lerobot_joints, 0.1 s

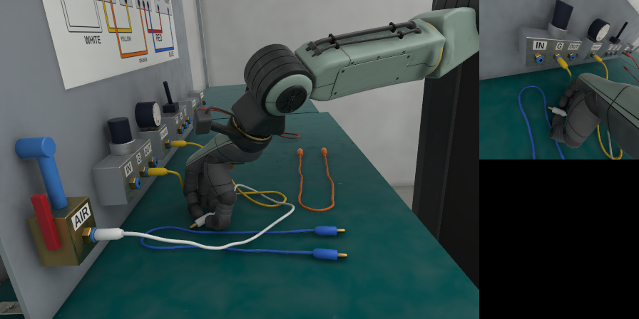R joints 23 -5 91 -32 -68 89, 450 -251 -2, 25 2 -97, -16 -99 -7, 10, tips 22 35 129, 23 77 130, 8 52 89, -13 49 80. Torso joints 779. Base. Camera 721 157 280, -62 -71 -34, -73 68 -8
{"j1.pos": 22.8, "j2.pos": -4.9, "j3.pos": 90.7, "j4.pos": -31.8, "j5.pos": -67.8, "j6.pos": 89.0, "grip.pos": 9, "thumb_x.pos": 22.3, "thumb_y.pos": 35.0, "thumb_z.pos": 128.7, "index_x.pos": 23.5, "index_y.pos": 77.0, "index_z.pos": 130.0, "middle_x.pos": 8.2, "middle_y.pos": 52.1, "middle_z.pos": 89.3, "ring_x.pos": -13.4, "ring_y.pos": 48.6, "ring_z.pos": 79.6, "t1.pos": 779.2, "forward.pos": 0.0, "left.pos": 0.0, "turn_left.pos": 0.0}

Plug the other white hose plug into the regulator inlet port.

{"j1.pos": 23.0, "j2.pos": -4.8, "j3.pos": 90.4, "j4.pos": -31.5, "j5.pos": -67.6, "j6.pos": 88.9, "grip.pos": 0, "thumb_x.pos": 23.3, "thumb_y.pos": 45.0, "thumb_z.pos": 124.2, "index_x.pos": 25.0, "index_y.pos": 68.5, "index_z.pos": 126.5, "middle_x.pos": 8.2, "middle_y.pos": 52.1, "middle_z.pos": 86.3, "ring_x.pos": -13.4, "ring_y.pos": 48.6, "ring_z.pos": 76.6, "t1.pos": 779.0, "forward.pos": 0.0, "left.pos": 0.0, "turn_left.pos": 0.0}
